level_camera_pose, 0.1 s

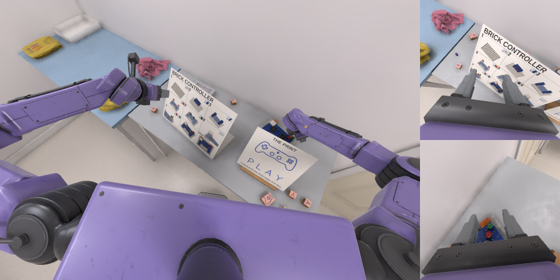R 471 680 359, 58 81 9, 15 0 -99, 54. L -202 438 422, 17 75 64, 97 0 -26, 58. Base. Head 8 64. Camera 767, 0 90 44, 100 0 0
R618670340558581509515500401054 L449610355517575564597500474058 B500500500 E500500

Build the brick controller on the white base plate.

R627662333555582516528500404054 L450609355517575564597500474058
